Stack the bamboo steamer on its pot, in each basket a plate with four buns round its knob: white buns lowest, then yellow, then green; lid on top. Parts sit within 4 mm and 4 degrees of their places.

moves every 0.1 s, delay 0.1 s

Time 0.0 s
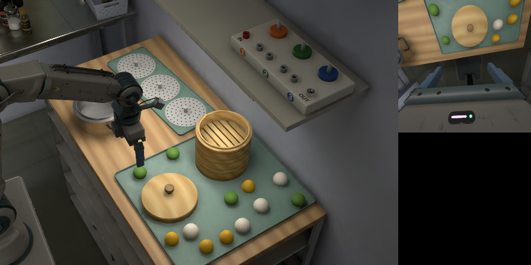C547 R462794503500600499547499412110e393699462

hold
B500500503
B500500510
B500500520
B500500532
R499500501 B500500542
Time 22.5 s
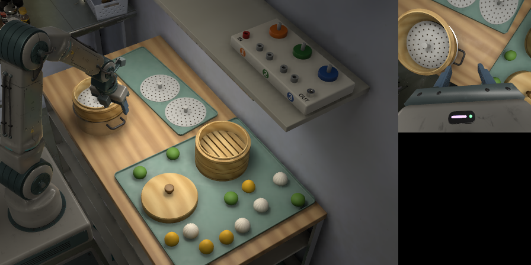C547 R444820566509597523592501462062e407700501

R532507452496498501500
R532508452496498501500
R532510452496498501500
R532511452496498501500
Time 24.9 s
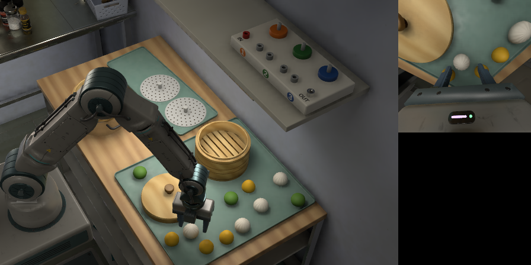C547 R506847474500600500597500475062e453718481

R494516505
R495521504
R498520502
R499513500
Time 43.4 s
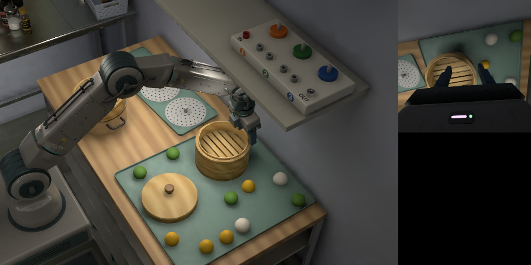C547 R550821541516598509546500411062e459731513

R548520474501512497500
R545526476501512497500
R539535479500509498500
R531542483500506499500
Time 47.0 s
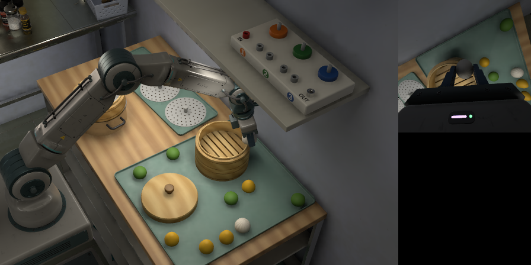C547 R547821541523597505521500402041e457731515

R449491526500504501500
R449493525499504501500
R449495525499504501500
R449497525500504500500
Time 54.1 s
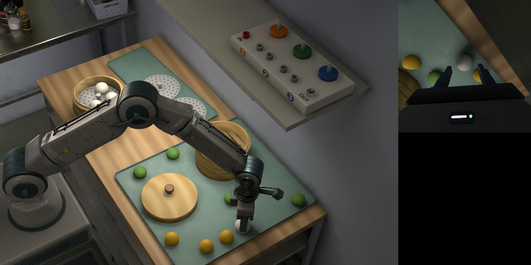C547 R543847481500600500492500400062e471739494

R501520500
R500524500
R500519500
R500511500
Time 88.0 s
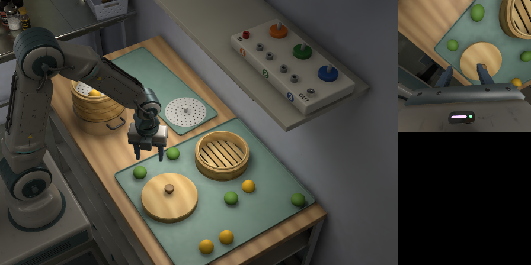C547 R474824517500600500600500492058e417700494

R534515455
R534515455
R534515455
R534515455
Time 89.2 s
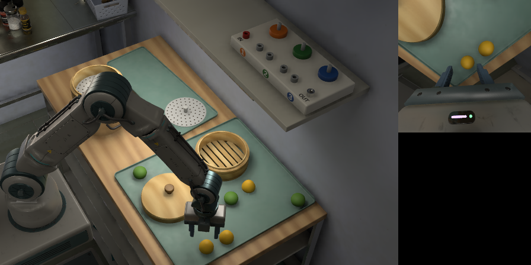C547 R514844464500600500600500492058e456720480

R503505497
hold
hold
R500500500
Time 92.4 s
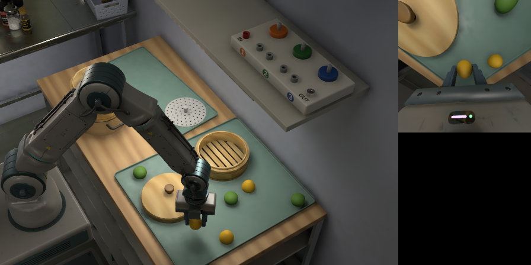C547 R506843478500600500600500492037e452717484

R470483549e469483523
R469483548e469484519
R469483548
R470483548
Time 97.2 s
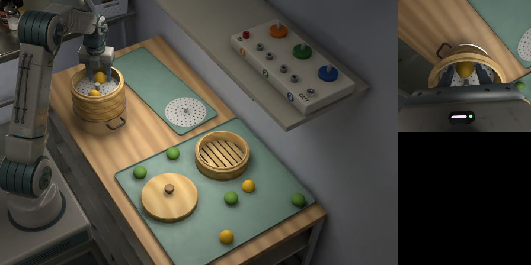C547 R424820607500600500600500492053e406715534

R525466481500501500500
R537478474500506500500
R544489469500510500505
R548499466499514500500
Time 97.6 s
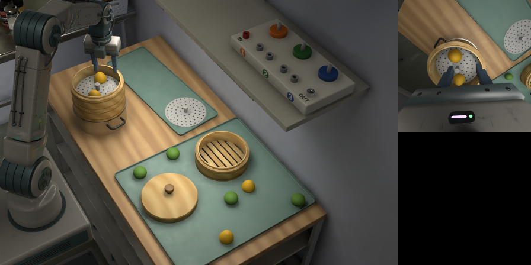C547 R433806601500600501599500489053e408709525

R549504466499517500500
R547507466500519500500
R547509466500519500500
R547511466500519500500
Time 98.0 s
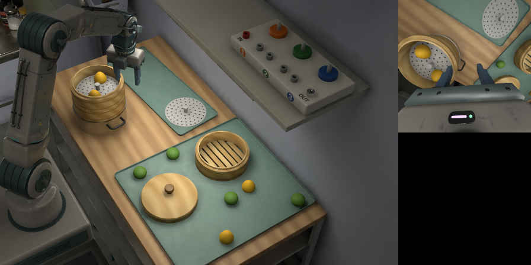C547 R453807587500600500594500466058e413707520

R547513467500518500500e514504500
R547514468500518500500
R546514468500519500500
R546515467500519500500
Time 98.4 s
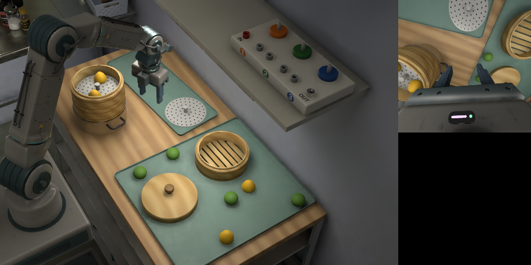C547 R473812573500600500582501442058e419709519

R546516467500519499500
R546516467499518499500
R546516468500518500500
R546516467500519500500
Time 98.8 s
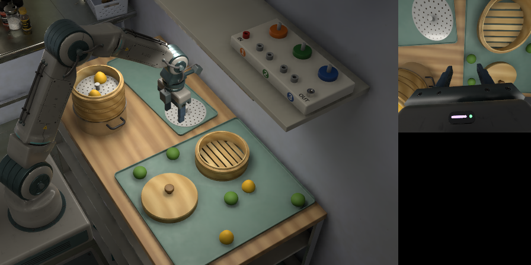C547 R492819560500600500563500422058e429713520

R546516467500519500500
R546516467500518500500
R546516467500518500500
R546516467500518500500
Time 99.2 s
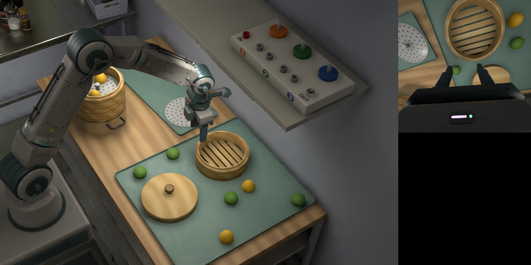C547 R511825546500600500540500408058e442720520

R545517468500519499500
R545518468500519499500
R545519468500518500500
R545521468500517500500
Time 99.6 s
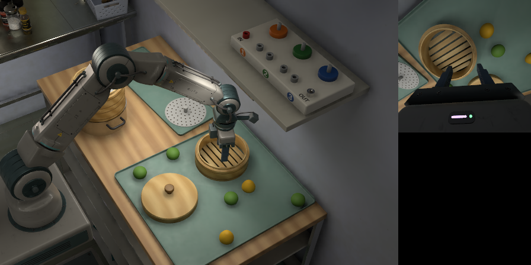C547 R530833533500600500514500401058e455730518

R541524470500515500500
R531527477500510499500
R521526485
R510516494500501499500
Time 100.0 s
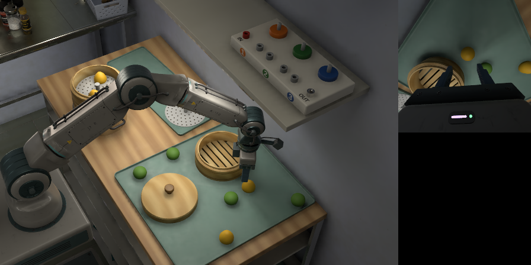C547 R547842521499600500493500400058e468745514

R503505498
hold
hold
R501511499
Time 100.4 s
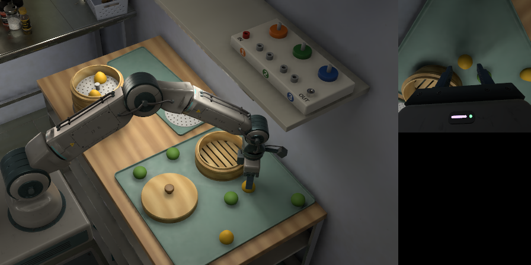C547 R550847519500600500492500400058e471748513

R501522498
R501526498e506515503
R501520499e505513504
R500511500
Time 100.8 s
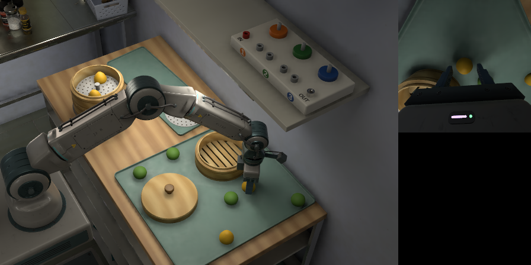C547 R550854519500600500492500400058e473752514

R500504500
hold
R500500500500500500478
R500500500
hold
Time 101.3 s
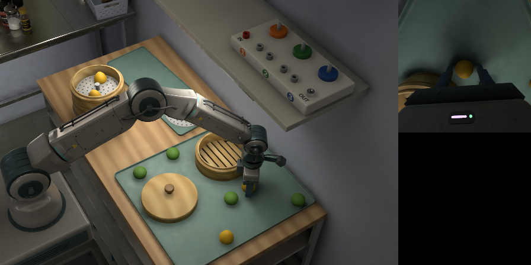C547 R550857519500600500492500400058e473754515

hold
hold
hold
hold
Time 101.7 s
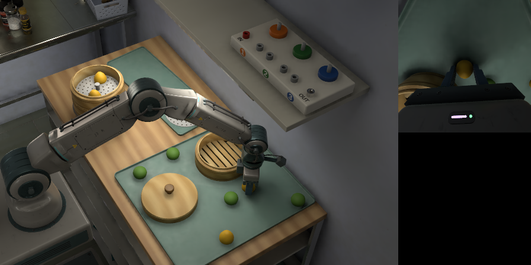C547 R550857519500600500492500400040e473754515

hold
hold
R500488500
R498475501
R492460505
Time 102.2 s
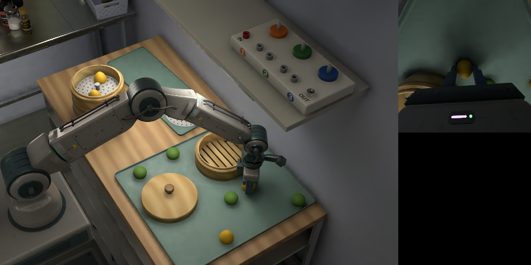C547 R550855519500600500492500400037e473754514

R484453510
R475451517
R467457522
R462464526
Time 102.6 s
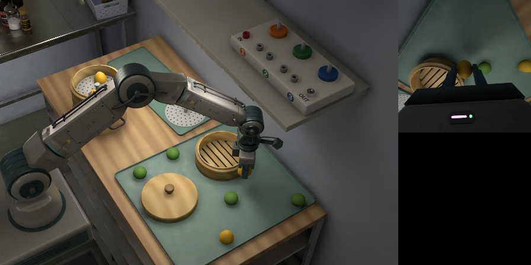C547 R544837523501600500492500400037e465740516

R458470529
R455476530
R453480531500500501500
R453483532
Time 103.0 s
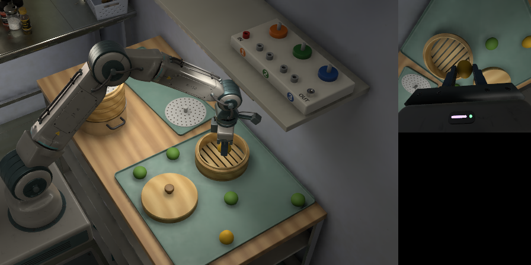C547 R527824534501600500492500400037e449726519

R453485532
R452488532
R451490533
R451491533e466486506
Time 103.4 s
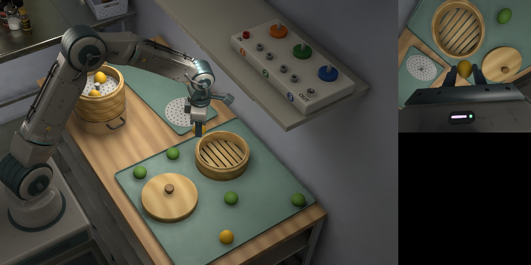C547 R507818547500600500492500400037e434716521

R451491533
R451491533
R452491532
R452491532
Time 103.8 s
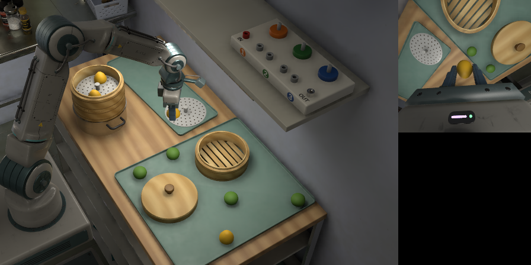C547 R486814561501600500492500400037e420711522

R451492533
R451492533
R451491533
R451491533500500501500
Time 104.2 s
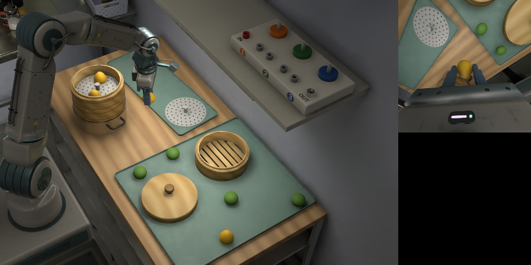C547 R466811574501600500492500400037e410708522

R451491533
R452492532
R454494531
R464501524
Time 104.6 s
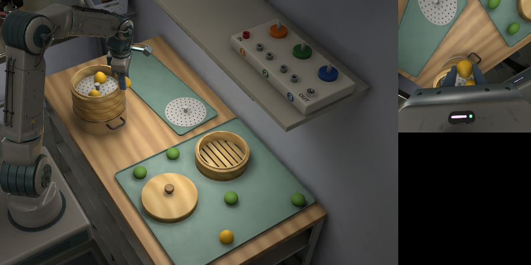C547 R445807588500600500492500400037e402707523

R476509516
R489508508
hold
R500500500
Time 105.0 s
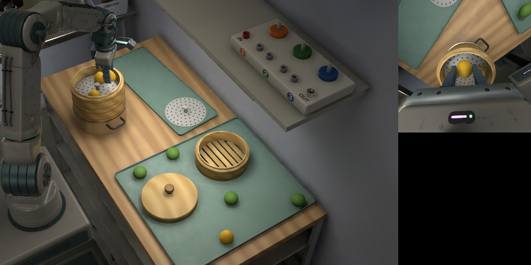C547 R434809595500600500492500400037e398708526

hold
R500503499
R501515499
R501528499
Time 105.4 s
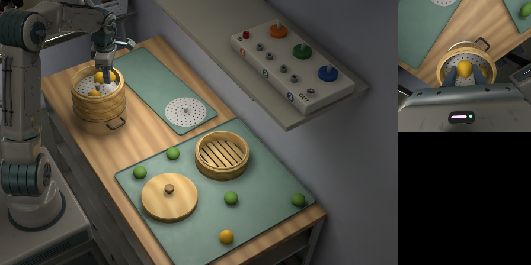C547 R434810595500600500492500400037e398708526

R501532499
R500526500
R500515500
R500506500500500500516
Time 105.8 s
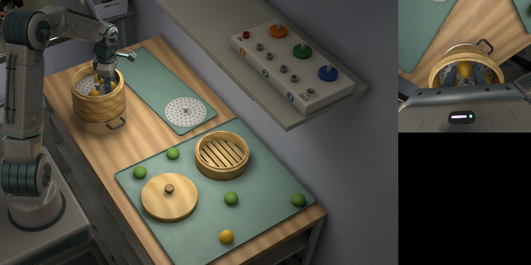C547 R434822595500600500492500400037e399712531

hold
hold
hold
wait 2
R500482499e494495493
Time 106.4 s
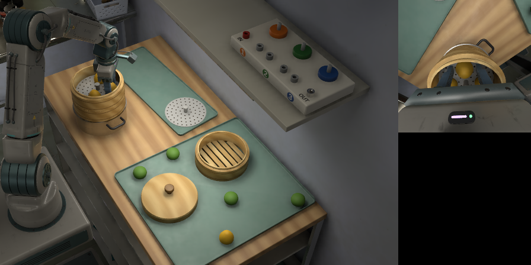C547 R434822595500600500492500400053e400712532

R502466497
R509460487
R519467476500500500505
R528480464500502500500
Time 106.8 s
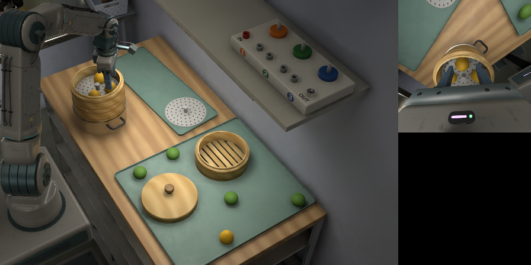C547 R437810592500600500492500400053e398709526

R533494456500503500500
R535506454500504500500
R536511454499504500500
R535514454499504500500
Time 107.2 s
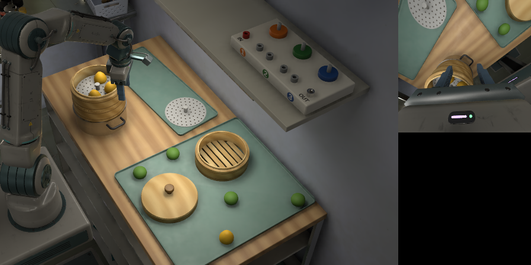C547 R451808574500600501487500401058e402704516

R535515454500504500500
R535515454500504500500
R535515455500504499500
R535515455500504499500
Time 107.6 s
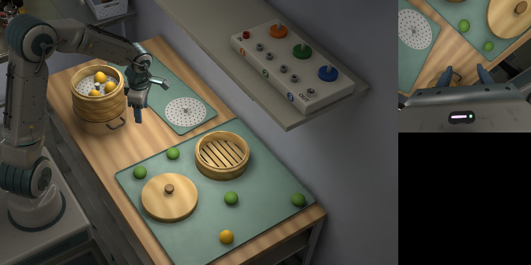C547 R465814555499600500482500402058e408703512

R535515454500504500500
R535515454499504500500
R535515454499504500500
R535515455500504499500
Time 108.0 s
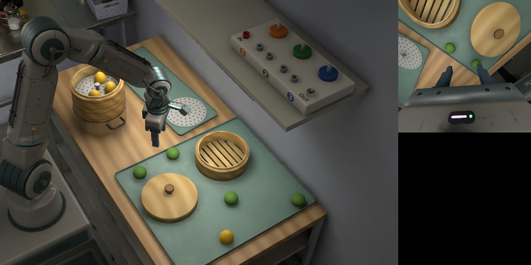C547 R480821536500600500476500403058e416705511

R536515454500504499500e527510501
R535515454500504500500
R535516455500504500500
R535515455500504500500
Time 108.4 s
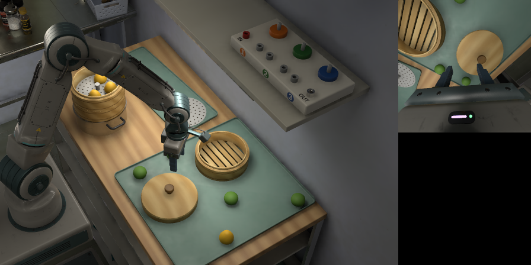C547 R495827517500600500471500404058e428709511

R535515454499504499500
R535515454499504499500
R535515454500504500500
R535515454500504500500
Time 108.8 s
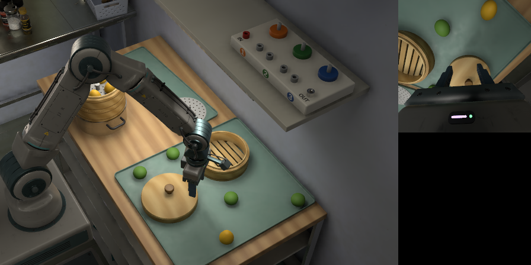C547 R510833498500600500465500406058e442715508

R534515455500504499500
R534515455500504499500
R533516456500504500500
R527520465
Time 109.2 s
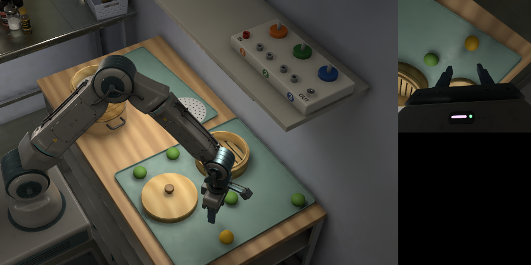C547 R524840479500600500460500408058e457724501

R518521477500501499500
R508514489
hold
R500500500
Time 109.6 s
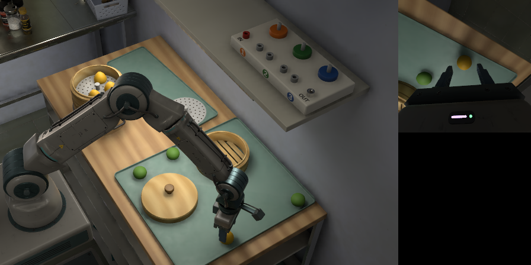C547 R531847471500600500459500409058e466733495

hold
R500502500
R500511500
R500520501
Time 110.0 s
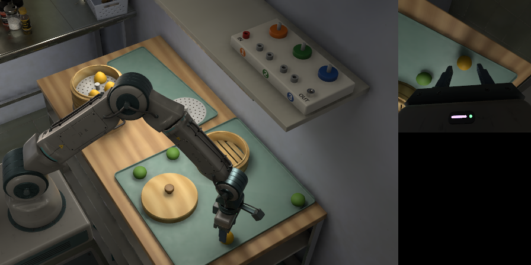C547 R531847471500600500459500409058e466733495

R500524501
R500520501
R500512500
hold
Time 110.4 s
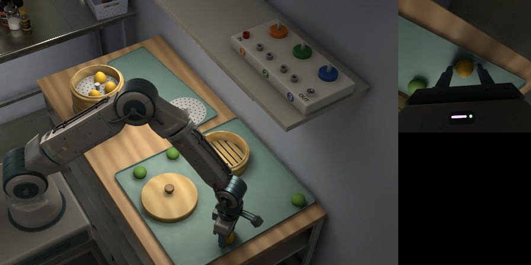C547 R531856471500600500459500409058e470737495

hold
R500499500500500500478
R500500500
hold
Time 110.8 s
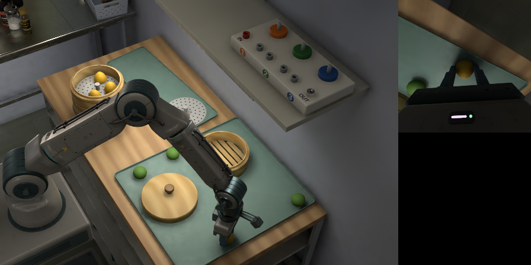C547 R531856471500600500459500409042e470738495

hold
hold
hold
R498490502e495495506
R495480505
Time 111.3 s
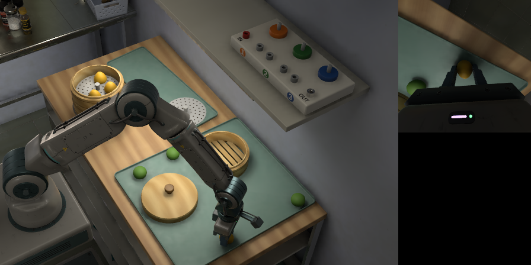C547 R531856471500600500459500409037e470738495

R485473516
R475472527500499500500
R468475535500498500500
R464478538500497501500
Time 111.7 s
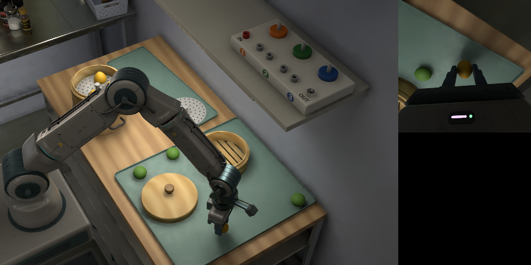C547 R525847477501600500459501409037e463730499

R463482539500497501500
R463483540500496501500
R463484540500496500500
R464484539500497500500
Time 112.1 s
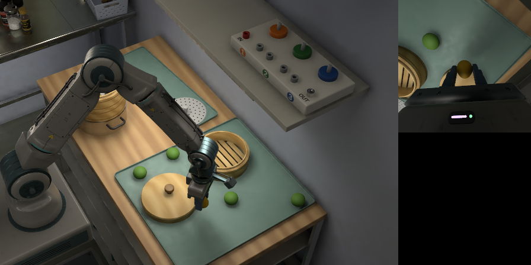C547 R510839493500600500463500407037e448718506

R463484539500497501500
R463484540500496501500
R463484540500496500500
R463484540500497500500
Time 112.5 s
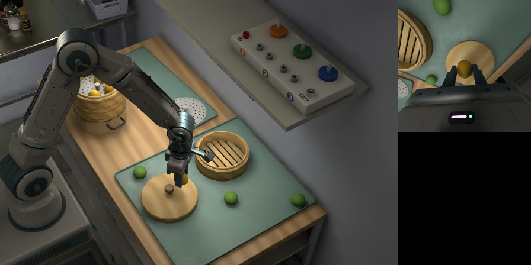C547 R494832510500600500468500405037e433710509

R463484540500497501500
R463484540500496501500
R463484539500496500500
R463483539500497500500
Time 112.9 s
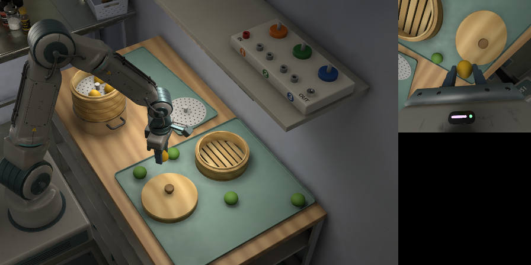C547 R479825526500600500473500404037e418705509

R463484540500497501500
R463484540500496501500
R463484539500496501500
R463483539501497500500e481496498
